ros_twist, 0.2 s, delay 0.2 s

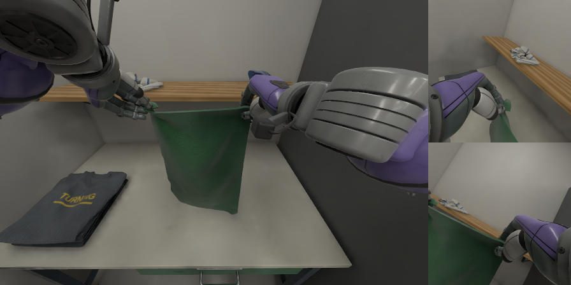R 442 -73 1296, 62 21 -76, 76 8 64, 0, tips 16 43 122, 19 57 125, 4 57 125, -13 52 122. L 442 158 1314, 60 -39 -70, -37 -91 19, 0, tips 16 -44 122, 19 -58 125, 4 -57 125, -13 -51 122. Base. Head 0 34. Camera 119 0 1431, 83 0 -56, 0 -100 0

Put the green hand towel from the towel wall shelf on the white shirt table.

right_twist: {linear: {x: 0.028, y: 0.000, z: -0.073}, angular: {x: -0.04, y: 0.22, z: 0.09}}
right_gripper: {position: 0.000}
right_thumb: {thumb_x: 0.000, thumb_y: 0.000, thumb_z: 0.000}
right_index: {index_x: 0.000, index_y: 0.000, index_z: 0.000}
right_middle: {middle_x: 0.000, middle_y: 0.000, middle_z: 0.000}
right_ring: {ring_x: 0.000, ring_y: 0.000, ring_z: 0.000}
left_twist: {linear: {x: 0.025, y: 0.000, z: -0.070}, angular: {x: 0.00, y: 0.00, z: 0.00}}
left_gripper: {position: 0.000}
left_thumb: {thumb_x: 0.000, thumb_y: 0.000, thumb_z: 0.000}
left_index: {index_x: 0.000, index_y: 0.000, index_z: 0.000}
left_middle: {middle_x: 0.000, middle_y: 0.000, middle_z: 0.000}
left_ring: {ring_x: 0.000, ring_y: 0.000, ring_z: 0.000}
cmd_vel: {linear: {x: 0.000, y: 0.000}, angular: {z: 0.00}}
head: {pan: 0.00, tilt: 0.00}
